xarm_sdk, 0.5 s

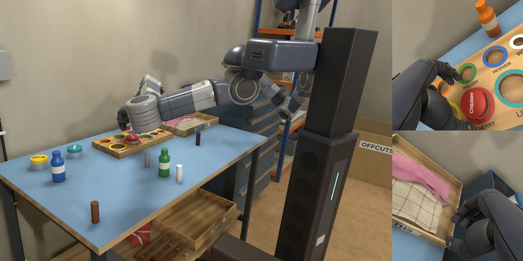R 594 -157 167, 14 -1 -99, 96 23 13, 24, tips 15 27 124, 21 66 125, 4 66 125, -12 67 122, -27 69 109. L 548 363 89, 0 0 -100, -92 -39 0, 74, tips 15 -2 125, 24 -91 126, 6 -91 125, -10 -40 66, -22 -39 60. Base. Camera -520 827 501, 75 -57 -33, -59 -81 7
right.set_servo_cartesian([594.0, -157.5, 167.5, 172.4, 2.1, 103.4])
right.set_gripper_position(211)
right.move_thumb(15.1, 27.4, 124.2)
right.move_index(20.8, 66.0, 125.2)
right.move_middle(3.8, 66.4, 125.2)
right.move_ring(-12.5, 66.8, 121.7)
right.move_little(-27.3, 68.8, 108.8)
left.set_servo_cartesian([547.6, 362.7, 89.2, -179.7, 0.1, -67.2])
left.set_gripper_position(654)
left.move_thumb(14.7, -2.2, 124.6)
left.move_index(23.5, -90.8, 125.6)
left.move_middle(6.3, -91.4, 125.4)
left.move_ring(-9.8, -40.2, 65.8)
left.move_little(-21.5, -38.7, 59.5)
base.move(0.0, 0.0, 0.0)

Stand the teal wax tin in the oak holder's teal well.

right.set_servo_cartesian([594.0, -157.6, 167.4, 172.4, 2.1, 103.4])
right.set_gripper_position(212)
right.move_thumb(15.2, 27.2, 124.2)
right.move_middle(3.8, 66.5, 125.1)
right.move_little(-27.2, 69.1, 109.2)
left.set_servo_cartesian([549.5, 415.4, 93.6, -180.0, 0.0, -64.5])
left.set_gripper_position(659)
left.move_thumb(14.9, -1.7, 124.5)
left.move_index(23.5, -91.0, 125.6)
left.move_middle(6.3, -91.6, 125.4)
left.move_little(-21.3, -38.7, 59.7)
